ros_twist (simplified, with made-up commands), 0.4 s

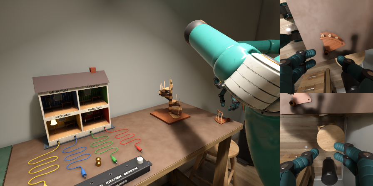R 447 -301 937, 0 1 -100, 100 4 1, 30, tips 0 -24 145, 12 23 146, -12 23 146. L 332 -160 874, 0 0 -100, 94 -33 0, 42, tips 0 30 145, 12 -29 146, -12 -29 146. Base. Camera -67 642 1183, 81 -51 -29, -54 -84 -2

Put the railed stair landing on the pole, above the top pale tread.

right_twist: {linear: {x: 0.000, y: 0.000, z: 0.000}, angular: {x: 0.00, y: 0.00, z: 0.00}}
right_gripper: {position: 0.030}
right_thumb: {thumb_x: 0.000, thumb_y: 0.000, thumb_z: 0.000}
right_index: {index_x: 0.000, index_y: 0.000, index_z: 0.000}
right_middle: {middle_x: 0.000, middle_y: 0.000, middle_z: 0.000}
left_twist: {linear: {x: -0.013, y: -0.045, z: -0.027}, angular: {x: 0.01, y: 0.01, z: -0.03}}
left_gripper: {position: 0.042}
left_thumb: {thumb_x: 0.000, thumb_y: 0.000, thumb_z: 0.000}
left_index: {index_x: 0.000, index_y: 0.000, index_z: 0.000}
left_middle: {middle_x: 0.000, middle_y: 0.000, middle_z: 0.000}
cmd_vel: {linear: {x: 0.000, y: 0.000}, angular: {z: 0.000}}
